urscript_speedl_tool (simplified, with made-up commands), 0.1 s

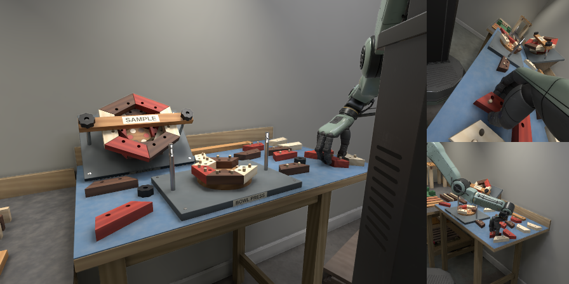R 444 257 855, 0 100 0, -95 0 -30, 40, tips 19 24 149, 31 83 150, 8 83 150, -13 49 80. Base. Camera 281, 0 22 98, 100 1 0

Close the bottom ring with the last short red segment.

speedl(in_tool([0.000, 0.000, 0.000, 0.00, 0.00, 0.00]), a=5)
rq_move(201)
set_thumb([0.010, 0.123, -0.029])
set_index([-0.004, -0.059, -0.018])
set_middle([0.000, -0.025, -0.022])
set_ring([0.000, 0.000, -0.015])
set_base([0.000, 0.000, 0.00])
